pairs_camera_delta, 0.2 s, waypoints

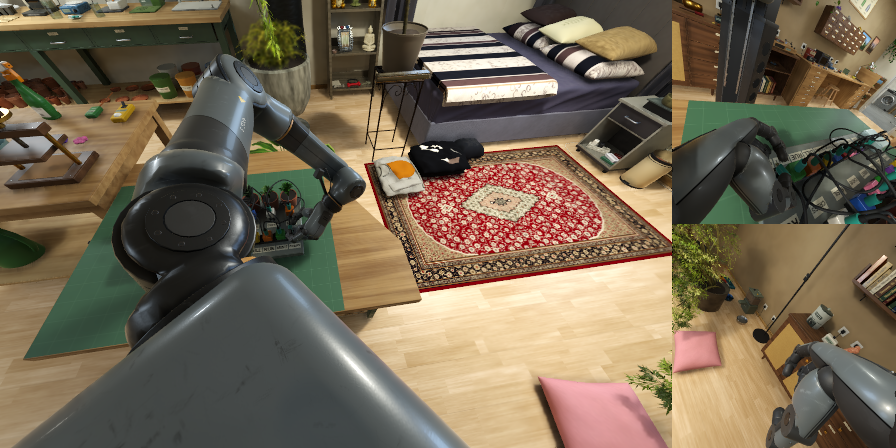R 480 234 235, -1 59 81, 58 66 -47, 28, tips 17 16 108, 27 77 109, 6 44 75, -13 40 67. L -137 13 672, -82 17 54, 8 -91 41, 6, tips 18 -30 108, 25 -61 108, 6 -44 68, -13 -41 61. Base. Head 43 54. Camera 624, 0 -58 -81

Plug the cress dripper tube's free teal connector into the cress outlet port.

R: position x=+0 y=+0 z=+0 grip=+1 thumb thumb_x=+0 thumb_y=+0 thumb_z=+0 index index_x=+0 index_y=+0 index_z=+0 middle middle_x=+0 middle_y=+0 middle_z=+0 ring ring_x=+0 ring_y=+0 ring_z=+0 | L: position x=+0 y=+0 z=+0 rotation rx=+0.0 ry=-0.1 rz=+0.0 grip=-1 thumb thumb_x=+0 thumb_y=-1 thumb_z=+0 index index_x=+0 index_y=+0 index_z=+0 middle middle_x=+0 middle_y=+0 middle_z=+4 ring ring_x=+0 ring_y=+1 ring_z=+4 | base forward=+0 left=+0 turn_left=+0.0
